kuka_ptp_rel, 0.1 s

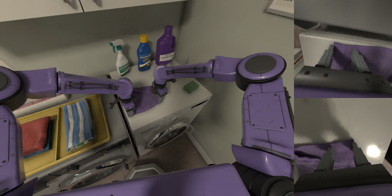R joints 115 27 49 92 -46 -73 -45, 534 -141 16, 0 0 -100, -90 -43 -1, 49. L joints 118 16 51 101 -46 -68 13, 463 46 16, 0 0 -100, 96 28 0, 49. Torso joints 706. Base. Head -8 52. Camera 123 -11 565, 61 -9 -79, -14 -99 0

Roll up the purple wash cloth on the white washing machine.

R: PTP_REL {A1 -0.12, A2 -0.02, A3 0.06, A4 -0.19, A5 0.21, A6 -0.13, A7 -0.12}
R: GRIP(42.9)
L: PTP_REL {A1 0.05, A2 0.01, A3 -0.03, A4 0.08, A5 -0.14, A6 0.12, A7 0.07}
L: GRIP(42.6)
